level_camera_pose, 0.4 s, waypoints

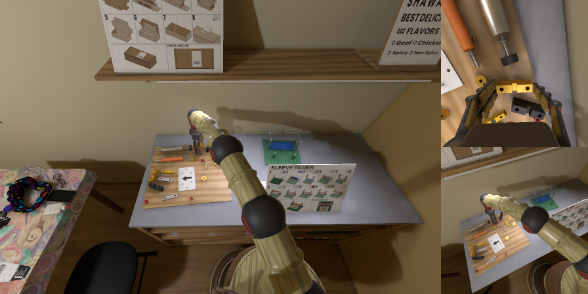R -137 882 683, 0 100 1, 20 -1 98, 84. Base. Camera 931, 0 79 61, 100 0 0
R466720421500600501520499598084 B500500500

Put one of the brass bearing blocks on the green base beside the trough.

R466708421499600501519499598074
